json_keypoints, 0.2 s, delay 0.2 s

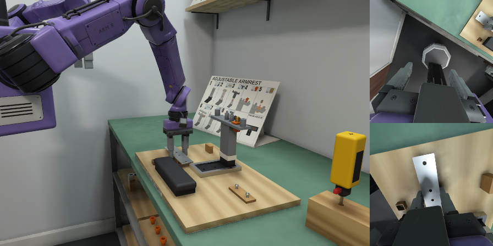R 518 -168 36, -1 0 -100, 95 -30 -1, 42. L 320 140 339, 0 0 -100, 0 -100 0, 94. Base. Camera -57 -896 380, 62 74 -24, 77 -64 0
{"right": {"points": [519.5, -168.1, 156.4, 488.9, -158.6, 36.7, 547.9, -176.9, 36.1]}, "left": {"points": [319.8, 139.7, 459.0, 320.0, 82.6, 339.0, 319.8, 196.6, 339.0]}, "base": [0.0, 0.0, 0.000]}

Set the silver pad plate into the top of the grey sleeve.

{"right": {"points": [526.1, -182.9, 212.2, 500.2, -174.6, 92.5, 549.8, -190.0, 92.0]}, "left": {"points": [319.9, 139.4, 459.2, 320.0, 82.4, 339.2, 319.8, 196.4, 339.2]}, "base": [0.1, 0.0, 0.000]}
